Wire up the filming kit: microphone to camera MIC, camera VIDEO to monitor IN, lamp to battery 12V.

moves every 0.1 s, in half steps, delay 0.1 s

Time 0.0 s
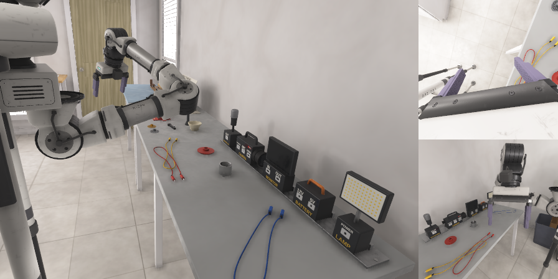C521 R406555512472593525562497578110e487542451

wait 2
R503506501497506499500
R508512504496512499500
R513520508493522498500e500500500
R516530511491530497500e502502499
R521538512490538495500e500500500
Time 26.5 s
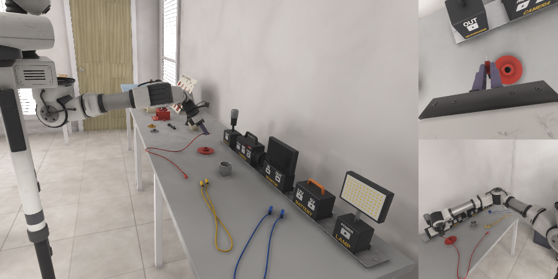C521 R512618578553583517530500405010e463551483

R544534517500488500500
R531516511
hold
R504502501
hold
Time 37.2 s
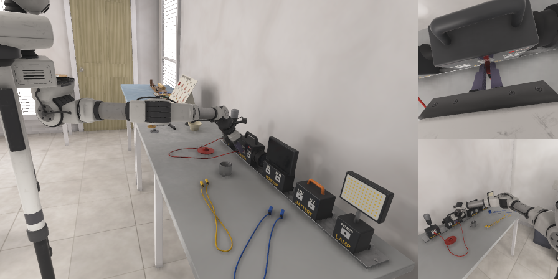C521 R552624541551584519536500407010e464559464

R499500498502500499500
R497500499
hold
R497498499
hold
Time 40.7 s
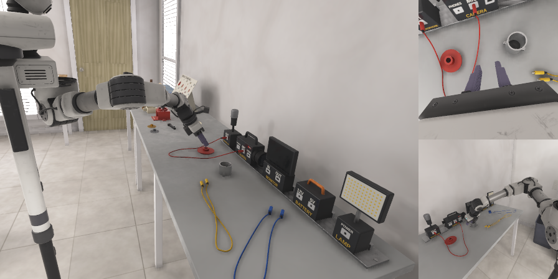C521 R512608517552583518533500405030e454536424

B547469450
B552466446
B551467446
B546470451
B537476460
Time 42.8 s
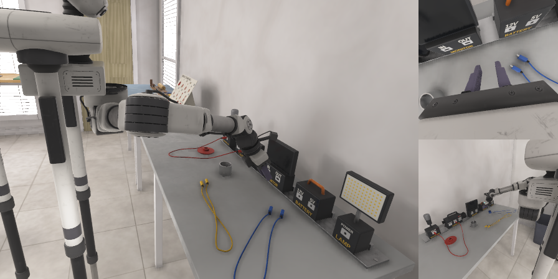C521 R564611451550583522539501408030e468542379

R495502428499440498500
R495506434499440498500
R496514438500440500500
R499530446502442499500
R504544456502446499500
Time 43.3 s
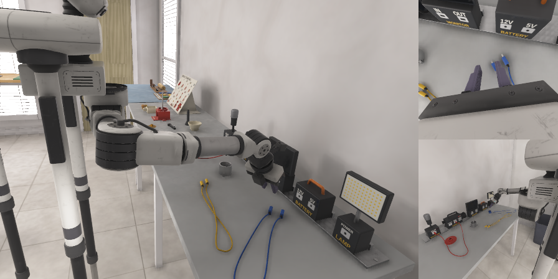C521 R563613433534582545579500439030e461560372

R506548475500462500500
R508540491500480500500
R504524501499492498500
hold
hold
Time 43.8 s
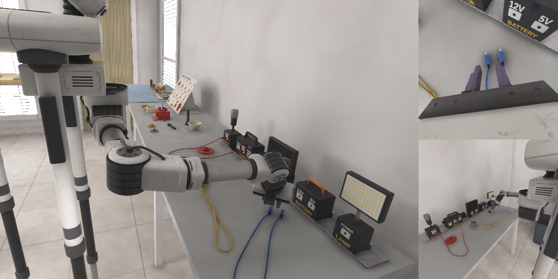C521 R564622429524582553591500459030e465568374

R500500500
hold
R508506506496500493494
R524518515489500479500
R535524524485500467500
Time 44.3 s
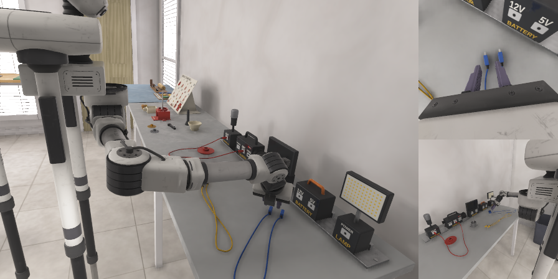C521 R567624430529582550591493459030e465568374

R536524526484502465500
R527520518487502473500
R513518508493500485500
R503514501
hold
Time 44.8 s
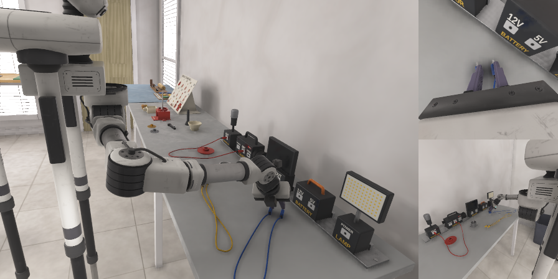C521 R572628434544579543587472460024e465569374

hold
R494508502501500504500
R489506504503500508500
R484508508508500525500
R482512508516500541500
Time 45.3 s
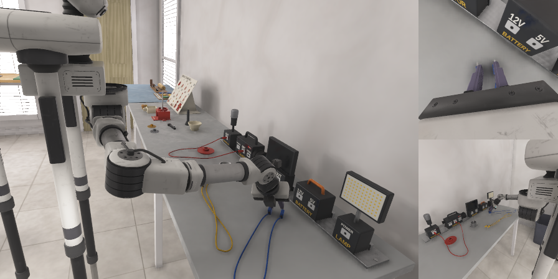C521 R571628435542579544588475460024e464569374

R484516508522500554500
R485520507525500557500
R487520506523500551500
R487518506520500540500
R485510507513500527500
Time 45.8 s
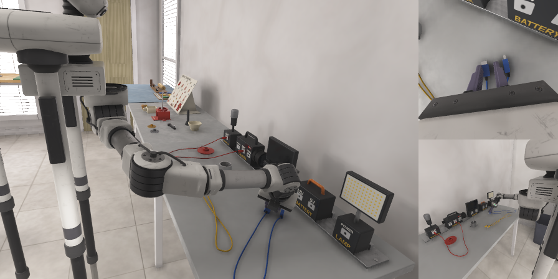C521 R567631436507580559589522460024e475573381

R482504508508500516500
R479502511
R480502509499500498500
R485504505493500485500
R491506499486500471500
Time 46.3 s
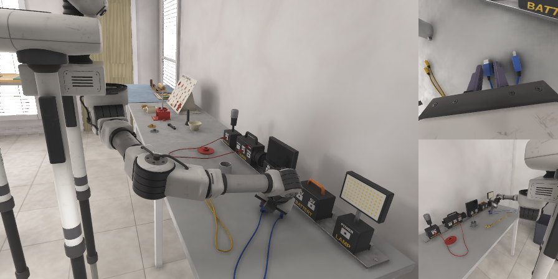C521 R562632438500578563587531461025e477575382

R495510497480500460500
R499508496480500458500
R499504498488500470500
hold
R500500500499500498500
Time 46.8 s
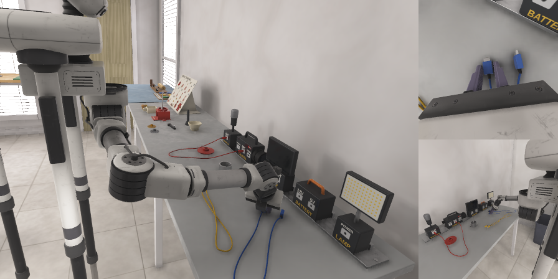C521 R561634438524582552591500459024e465573375

hold
hold
hold
R500500500500500500475
hold
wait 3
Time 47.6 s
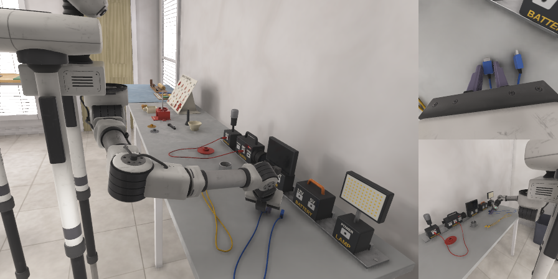C521 R561634438524582552591500459019e465572375

hold
R500496500
R500478500500502500500
R499452503500504500500
R495420516502510499500
R489404537504518499500
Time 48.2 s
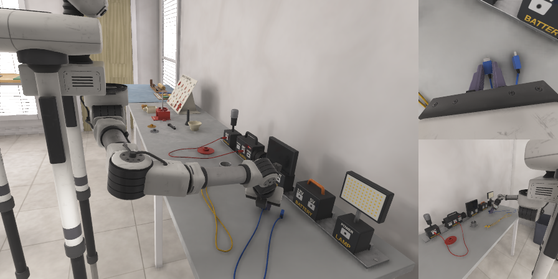C521 R561628438525582551590500457019e464567374

R481418574504524499500
R473448608503528497500
R467478629503530497500
R467492633505530496500e540432531
R465498634505530496500e557444544
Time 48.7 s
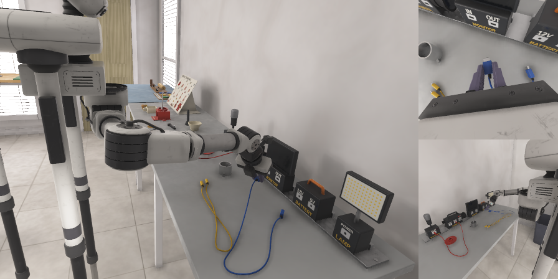C521 R555613461537581546578499438019e468549377

R465498634505530496500e571464554
R467498635505532496500
R467498633505532496500
R469498633505532496500
R468498631505532496500e603526605
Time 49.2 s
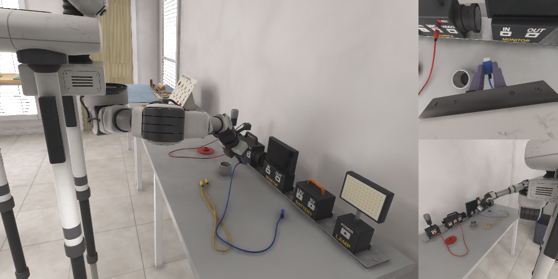C521 R547613492549578538561500421019e484545389

R474506629503530495500e601522626
R483518620503528495500e589524635
R510542585503524497500e564540609
R534558550503518497500
R544550523502510499500
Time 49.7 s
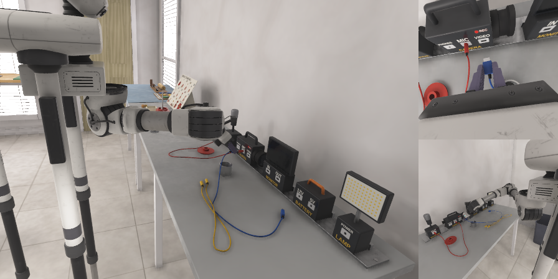C521 R543619523560576525539500408019e508555422

R539528514500504500500
R523508507
R509502503
R502500499
hold
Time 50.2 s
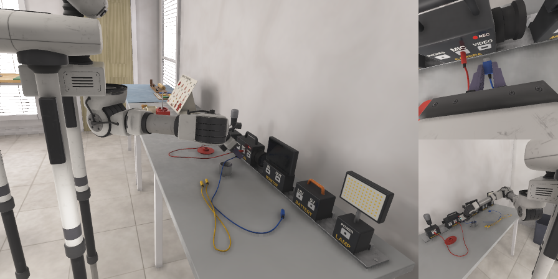C521 R549624526561576523536500407019e509558425

hold
R509500503500502500500
R520498508
R524498509
R522498508
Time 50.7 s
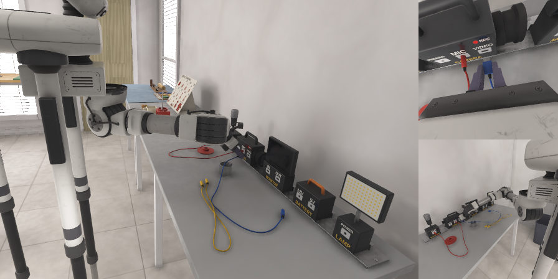C521 R552624527561576523535500406019e510559426

R514500504
R505500503
hold
hold
R510500505
R522500508501502497500
